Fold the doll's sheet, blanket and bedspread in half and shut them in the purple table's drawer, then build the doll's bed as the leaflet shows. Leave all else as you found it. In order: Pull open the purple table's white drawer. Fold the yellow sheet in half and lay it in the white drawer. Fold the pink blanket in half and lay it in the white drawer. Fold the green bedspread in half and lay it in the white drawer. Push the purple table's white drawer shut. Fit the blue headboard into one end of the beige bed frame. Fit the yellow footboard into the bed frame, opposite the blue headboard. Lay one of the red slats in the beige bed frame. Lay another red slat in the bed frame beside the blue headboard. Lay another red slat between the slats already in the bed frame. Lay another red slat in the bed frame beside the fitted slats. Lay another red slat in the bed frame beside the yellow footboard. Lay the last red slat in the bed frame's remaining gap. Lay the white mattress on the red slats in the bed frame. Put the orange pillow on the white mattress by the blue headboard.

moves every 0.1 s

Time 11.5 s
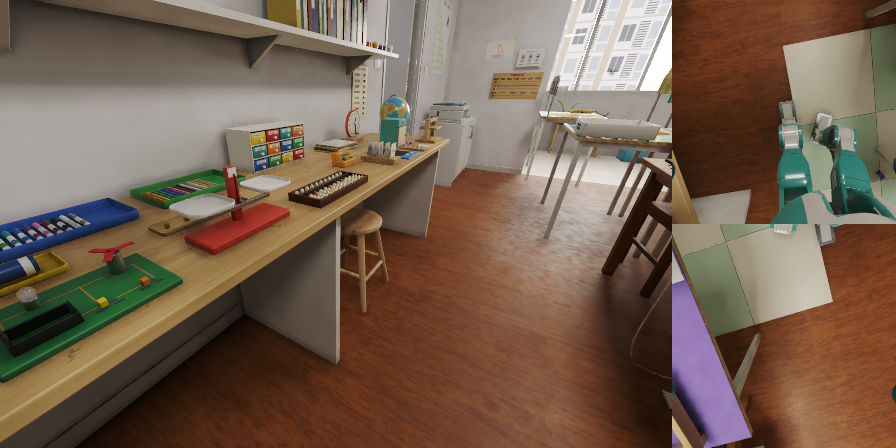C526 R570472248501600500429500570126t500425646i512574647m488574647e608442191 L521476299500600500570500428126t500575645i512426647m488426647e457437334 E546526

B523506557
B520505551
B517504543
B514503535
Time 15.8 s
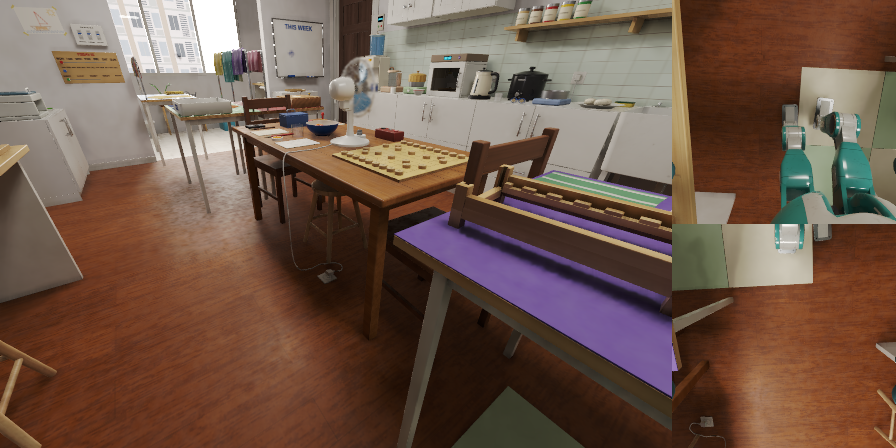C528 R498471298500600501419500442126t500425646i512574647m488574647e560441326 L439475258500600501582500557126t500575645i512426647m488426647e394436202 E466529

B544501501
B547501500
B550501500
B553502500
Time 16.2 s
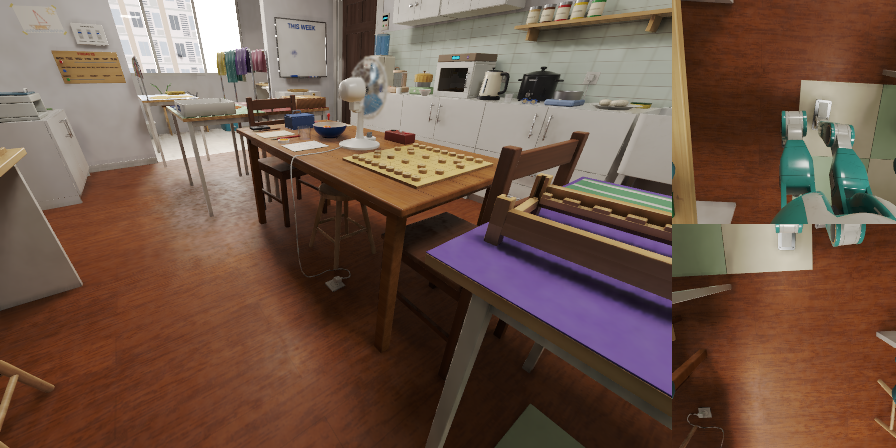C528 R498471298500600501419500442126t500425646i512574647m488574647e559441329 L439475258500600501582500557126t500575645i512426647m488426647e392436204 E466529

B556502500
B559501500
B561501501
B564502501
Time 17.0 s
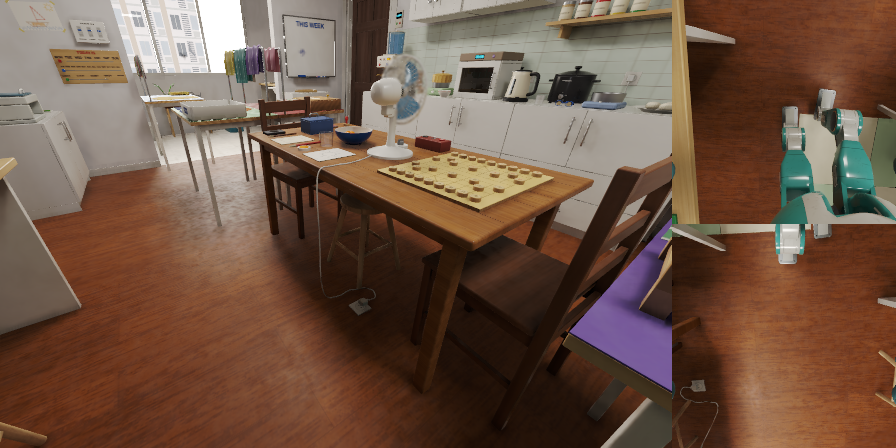C528 R498471298500600501419500442126t500425646i512574647m488574647e560441326 L439475259500600500582500557126t500575645i512426647m488426647e394436202 E466529

B573501501
B574501501
B575502501
B576502500
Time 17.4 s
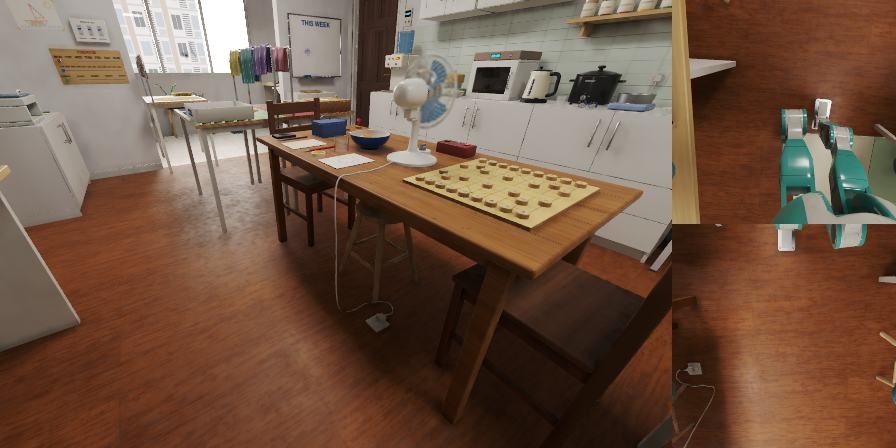C529 R498471298500600501419500442126t500425646i512574647m488574647e560441326 L439475259500600500582500557126t500575645i512426647m488426647e394436202 E466529

B576502500
B577502500
B577502501
B577502501
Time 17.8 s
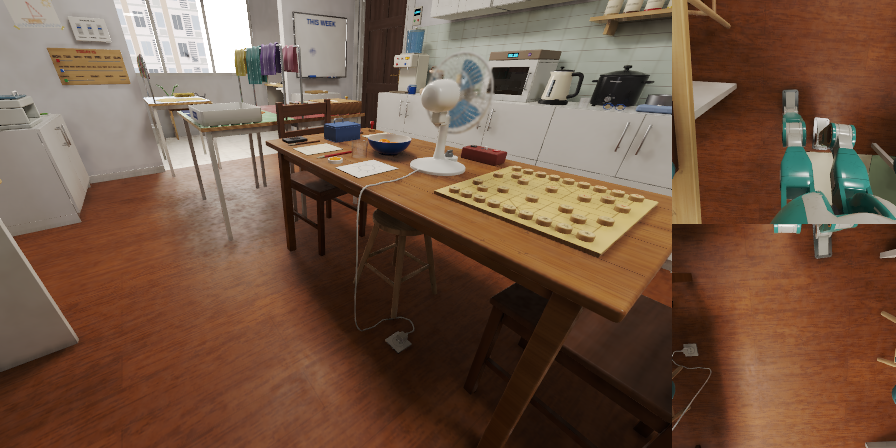C528 R498471298500600501419500442126t500425646i512574647m488574647e560441326 L439475258500600501582500557126t500575645i512426647m488426647e394436202 E466529

B576502501
B576502500
B575502500
B574502500
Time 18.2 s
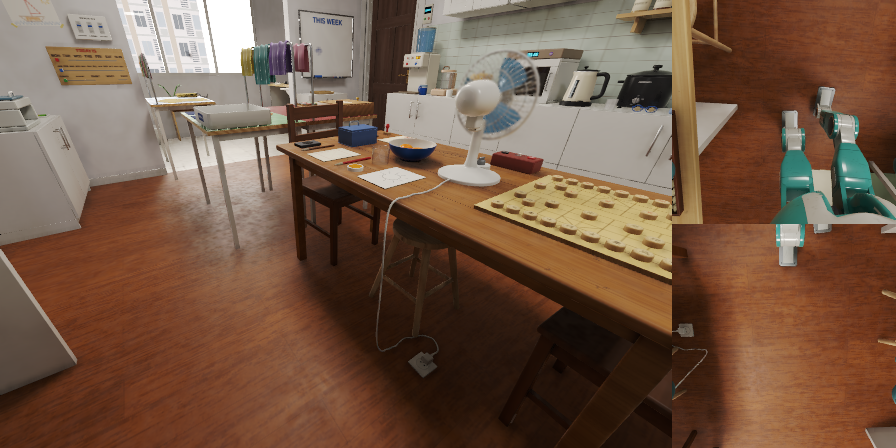C528 R498471298500600501419500442126t500425646i512574647m488574647e560441326 L439475258500600500582500557126t500575645i512426647m488426647e394436202 E466529

B574502501
B573502501
B571502501
B569502500
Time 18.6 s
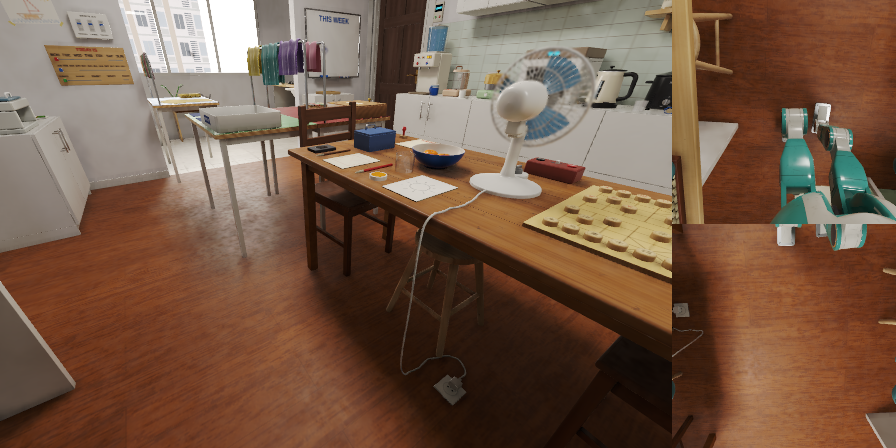C529 R498471298500600501419500442126t500425646i512574647m488574647e560441326 L439475259500600500582500557126t500575645i512426647m488426647e394436202 E466529

B567501500
B565501500
B562502501
B560502501
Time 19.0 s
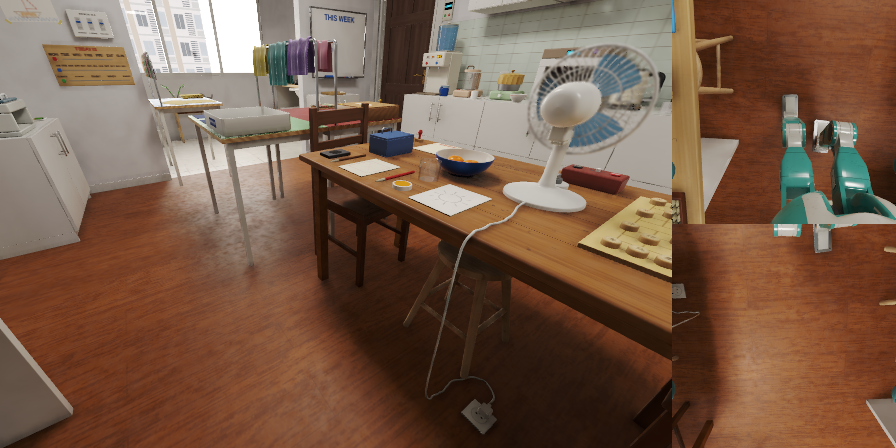C529 R498471298500600501419500442126t500425646i512574647m488574647e560441326 L439475259500600500582500557126t500575645i512426647m488426647e394436201 E466529

B558501500
B555501500
B552501500
B549501500
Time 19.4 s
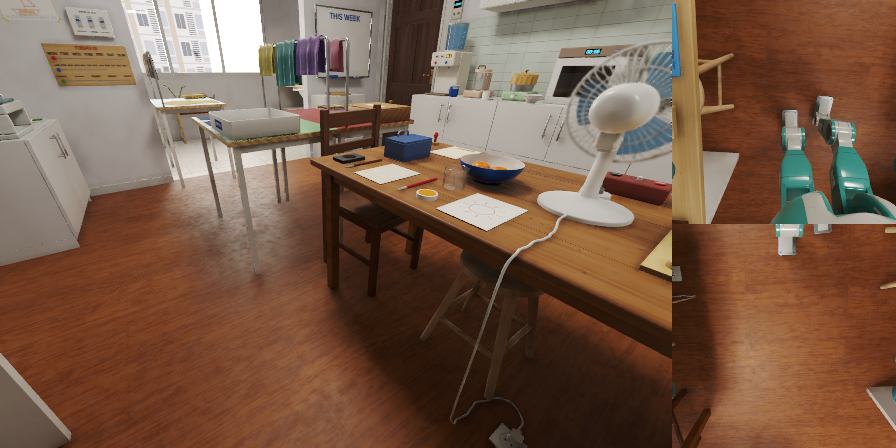C529 R498471298500600501419500442126t500425646i512574647m488574647e559441328 L439475259500600500582500557126t500575645i512426647m488426647e393436204 E466529

B545501500
B542502501
B539502501
B536501500
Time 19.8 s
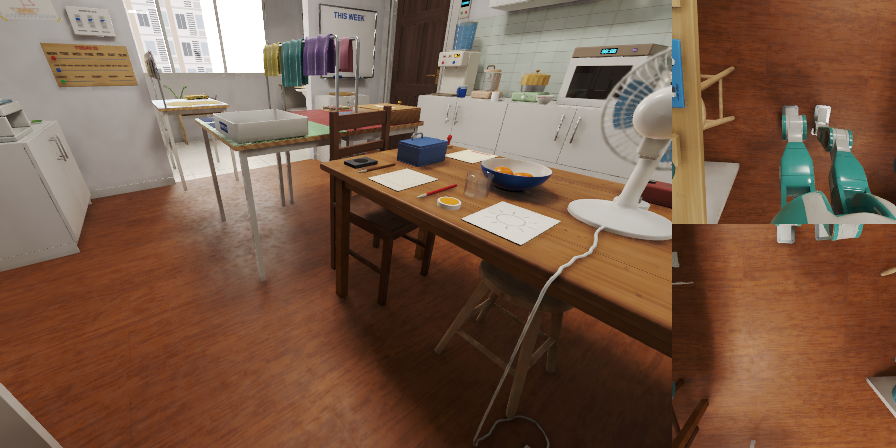C528 R498471298500600501419500442126t500425646i512574647m488574647e560441326 L439475259500600500582500557126t500575645i512426647m488426647e394436202 E466529

B532500500
B528500500
B524501500
B520501500
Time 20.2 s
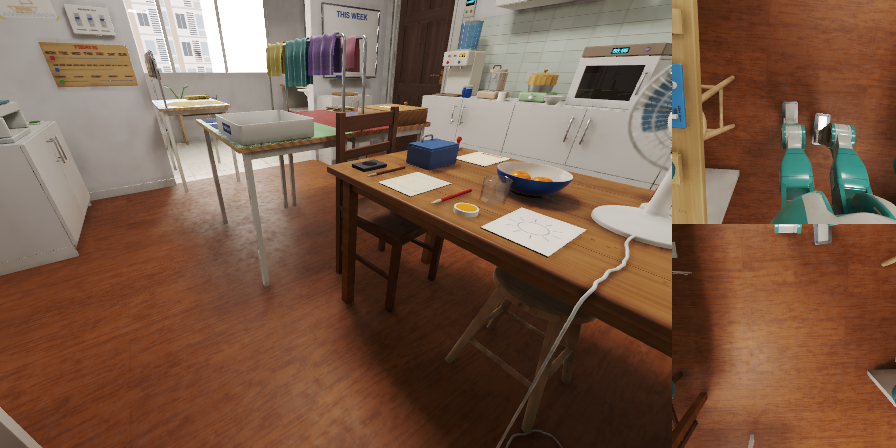C529 R498471298500600501419500442126t500425646i512574647m488574647e560441326 L439475259500600500582500557126t500575645i512426647m488426647e394436201 E466529

B516501500
B512500500
B508500500
hold
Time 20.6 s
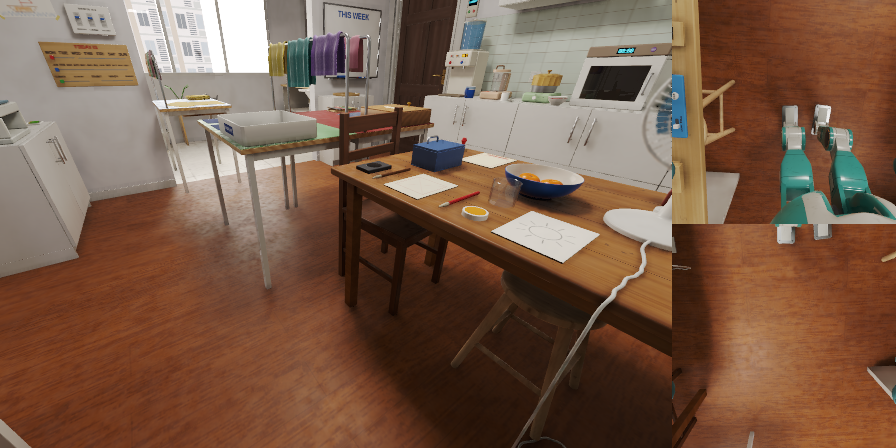C529 R498471298500600501419500442126t500425646i512574647m488574647e560441326 L439475259500600500582500557126t500575645i512426647m488426647e394436202 E466529

B502500500
B504500500
B508500500
B512500500
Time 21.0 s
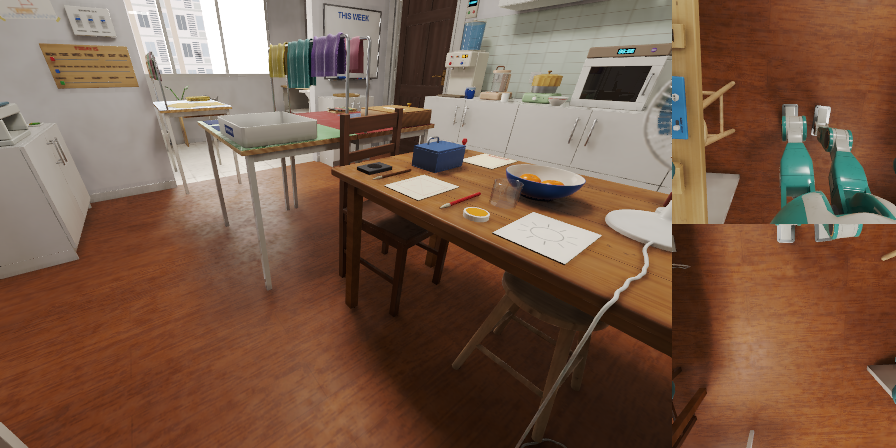C528 R498471298500600501419500442126t500425646i512574647m488574647e560442327 L439475258500600501582500557126t500575645i512426647m488426647e394436202 E466529

B516500500
B520501500
B523501500
B527501500
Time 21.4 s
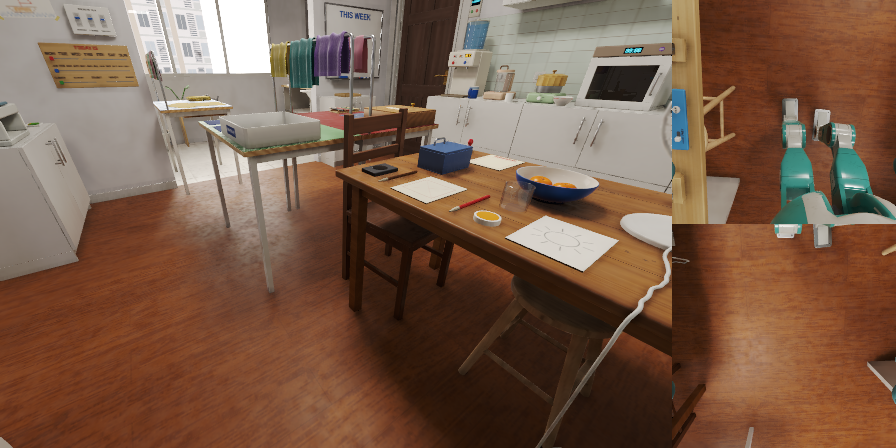C528 R498471298500600501419500442126t500425646i512574647m488574647e560442326 L439475258500600501582500557126t500575645i512426647m488426647e394436202 E466529

B531501500
B534501500
B537500500
B541500500
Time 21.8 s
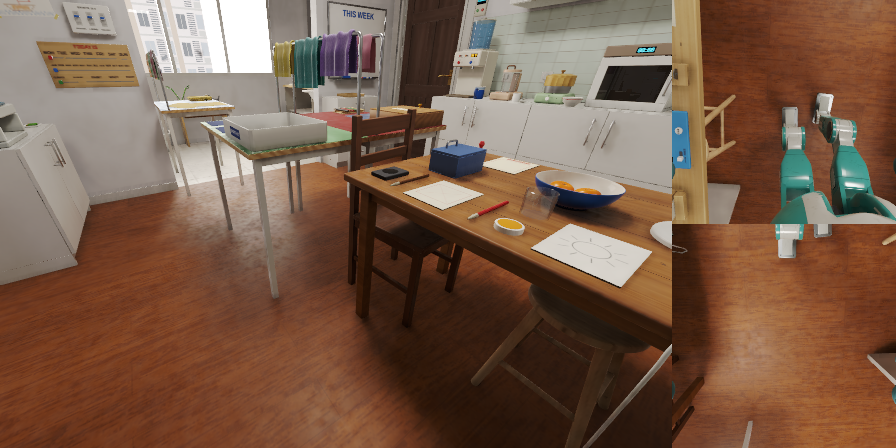C528 R498471298500600501419500442126t500425646i512574647m488574647e560441326 L439475258500600501582500557126t500575645i512426647m488426647e394436202 E466529

B545501500
B547502500
B550502500
B553501500
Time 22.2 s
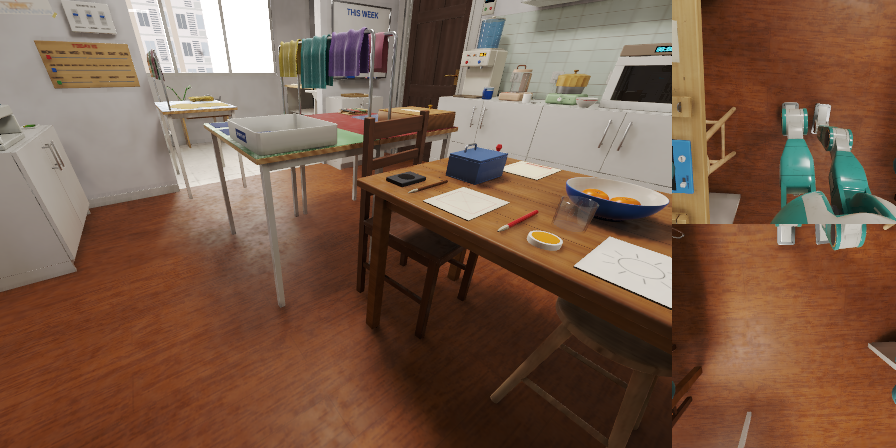C528 R498471298500600501419500442126t500425646i512574647m488574647e560441326 L439475258500600501582500557126t500575645i512426647m488426647e394436202 E466529

B557501500
B559501500
B561501500
B564501500
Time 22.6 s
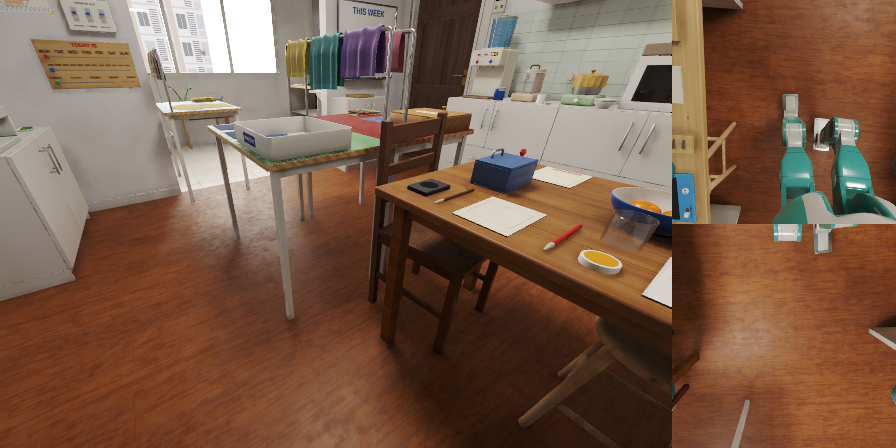C528 R498471298500600501419500442126t500425646i512574647m488574647e560441326 L439475259500600500582500557126t500575645i512426647m488426647e394436202 E466529

B566502500
B567502500
B569502500
B571502500
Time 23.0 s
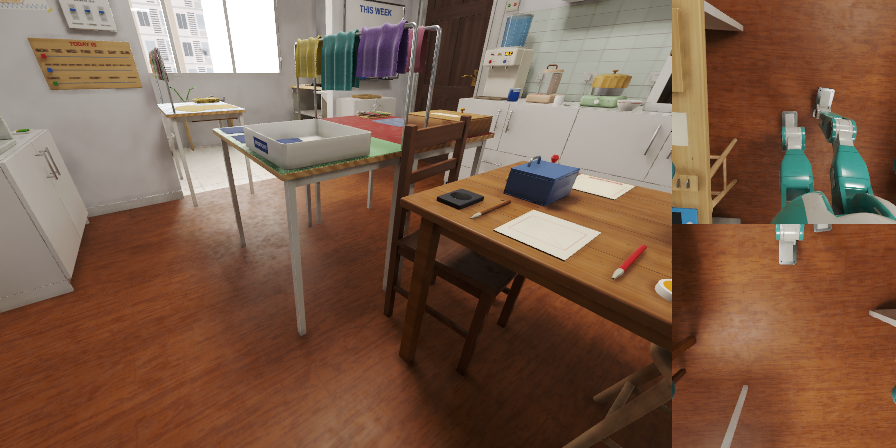C528 R498471298500600501419500442126t500425646i512574647m488574647e560441326 L439475258500600501582500557126t500575645i512426647m488426647e394436202 E466529

B573502500
B574501500
B575501500
B576502500
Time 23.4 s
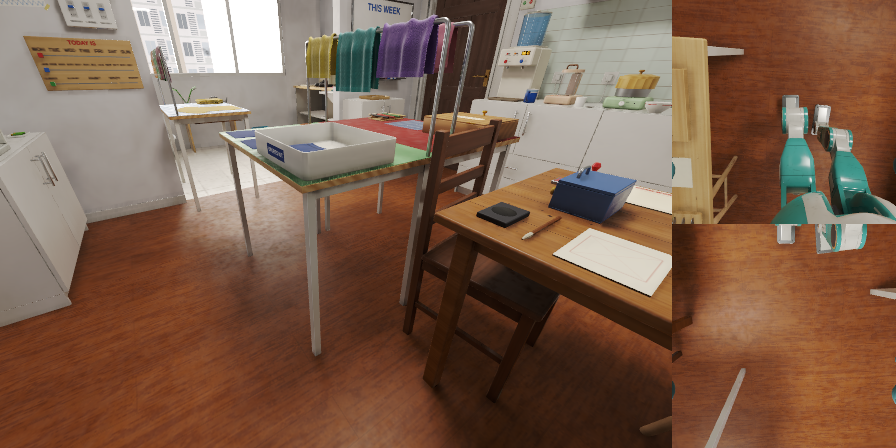C528 R498471298500600501419500442126t500425646i512574647m488574647e560441326 L439475258500600501582500557126t500575645i512426647m488426647e394436202 E466529

B576502500
B577502500
B577502500
B577502500
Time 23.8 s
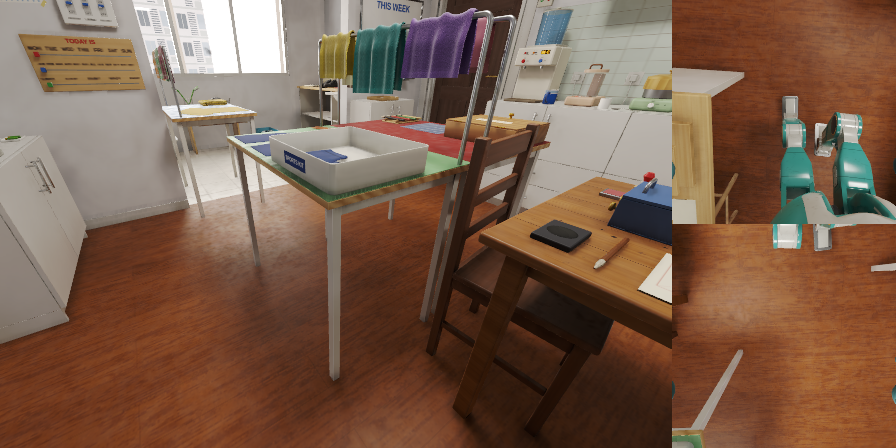C528 R498471298500600501419500442126t500425646i512574647m488574647e560441326 L439475258500600501582500557126t500575645i512426647m488426647e394436202 E466529

B577501500
B577501500
B576502500
B575502500
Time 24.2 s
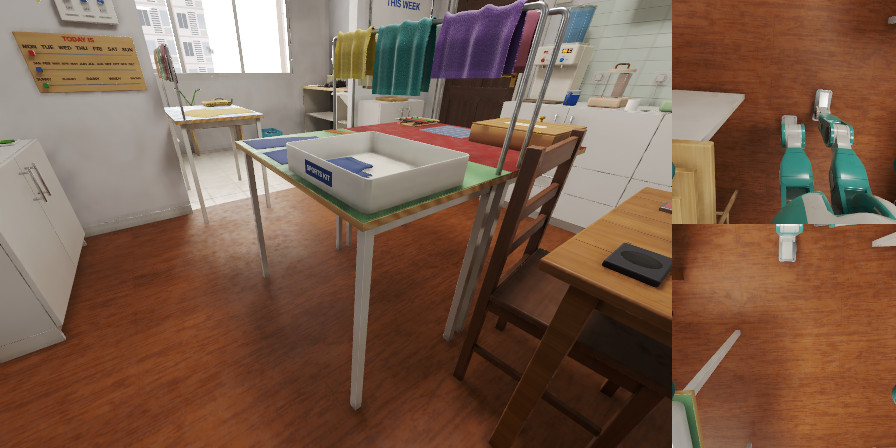C528 R498471298500600501419500442126t500425646i512574647m488574647e560441326 L439475258500600500582500557126t500575645i512426647m488426647e394436202 E466529

B574502500
B573502500
B573502500
B571501500
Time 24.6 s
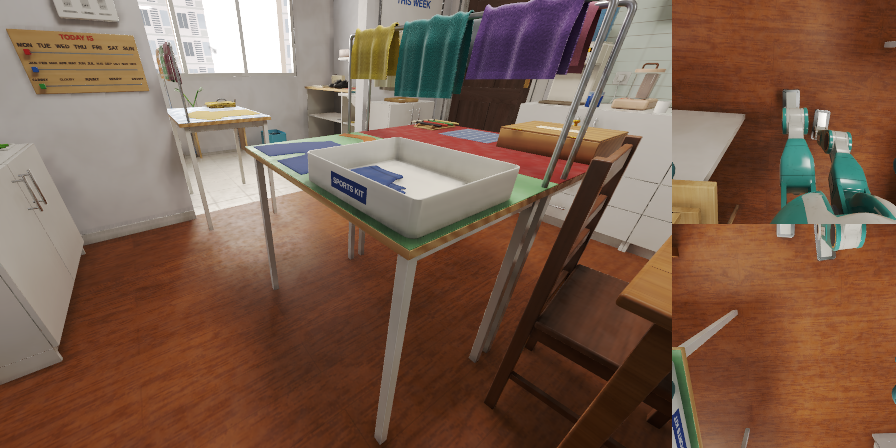C528 R498471298500600501419500442126t500425646i512574647m488574647e560441326 L439475258500600501582500557126t500575645i512426647m488426647e394436202 E466529

B569501500
B567501500
B565502500
B562502500
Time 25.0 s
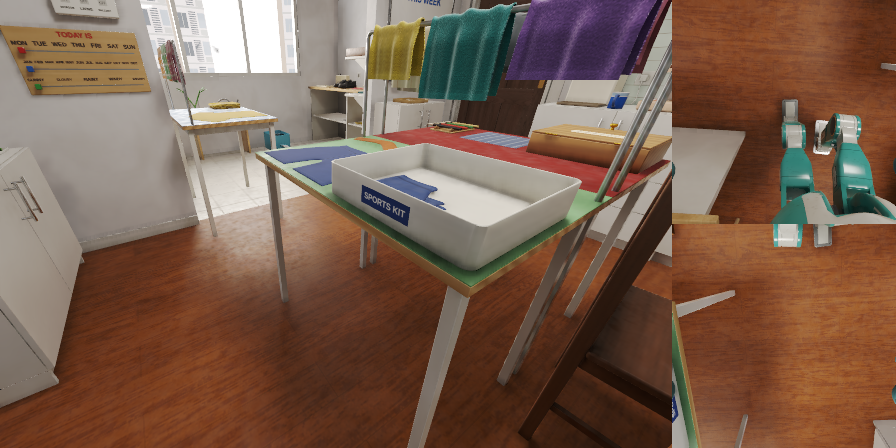C529 R498471298500600501419500442126t500425646i512574647m488574647e560441326 L439475259500600500582500557126t500575645i512426647m488426647e394436202 E466529

B561502500
B559501500
B556501500
B553501500
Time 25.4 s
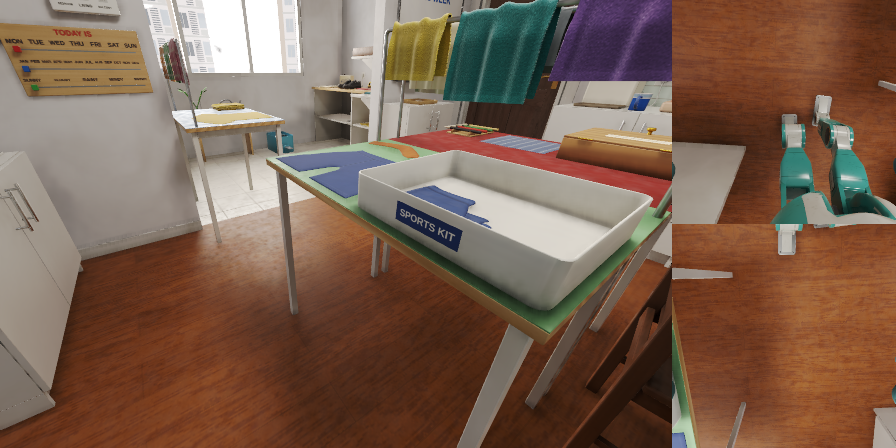C529 R498471298500600501419500442126t500425646i512574647m488574647e560441326 L439475259500600500582500557126t500575645i512426647m488426647e394436202 E466529

B549501500
B546501500
B543501500
B540501500
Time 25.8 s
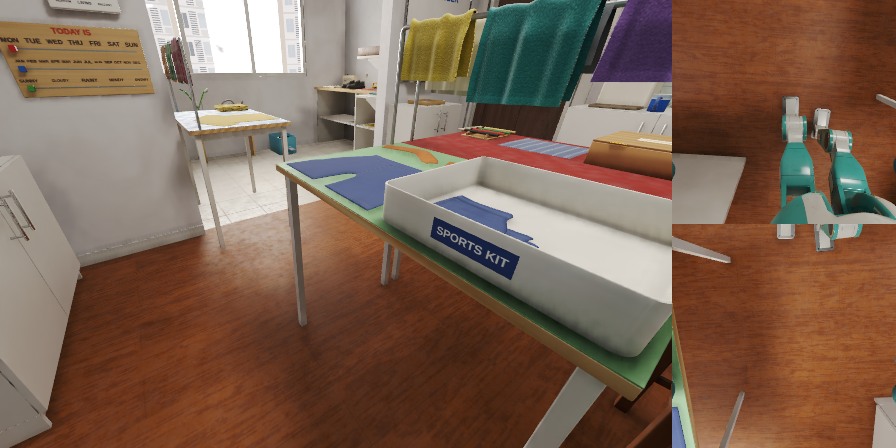C528 R498471298500600501419500442126t500425646i512574647m488574647e560441326 L439475258500600500582500557126t500575645i512426647m488426647e394436202 E466529

B537501500
B533501500
B529501500
B526500500
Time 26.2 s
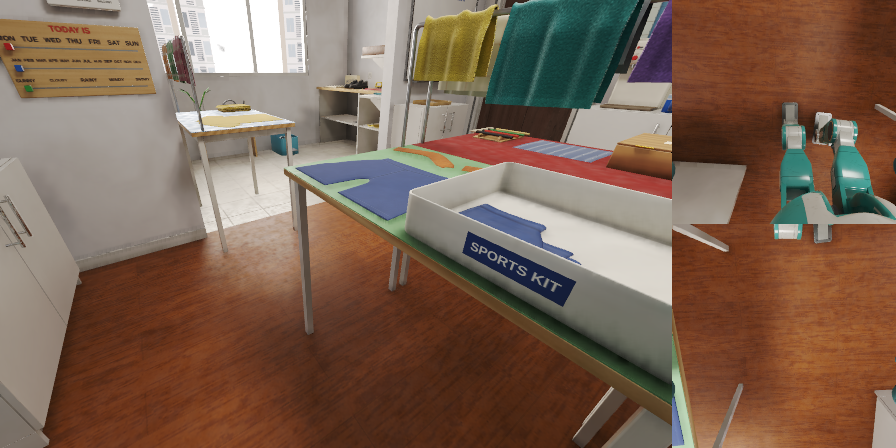C529 R498471298500600501419500442126t500425646i512574647m488574647e560441326 L439475259500600500582500557126t500575645i512426647m488426647e394436202 E466529

B522500500
B518500500
B515501500
B511501500
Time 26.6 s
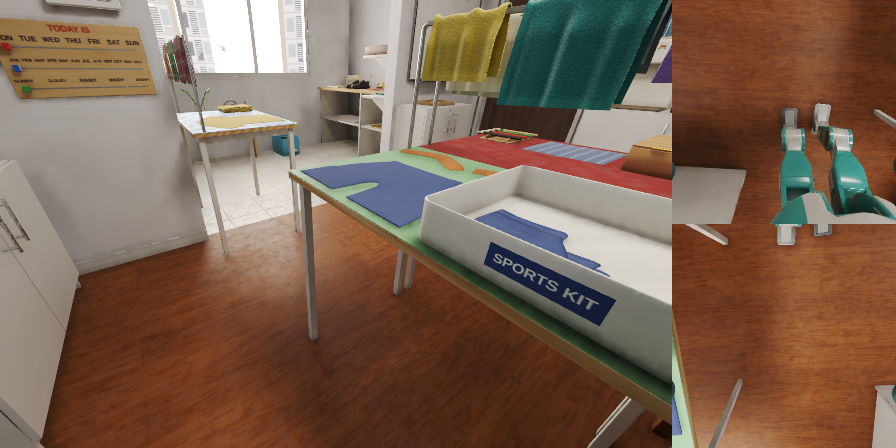C529 R498471298500600501419500442126t500425646i512574647m488574647e560441326 L439475259500600500582500557126t500575645i512426647m488426647e394436202 E466529

B507500500
hold
hold
hold
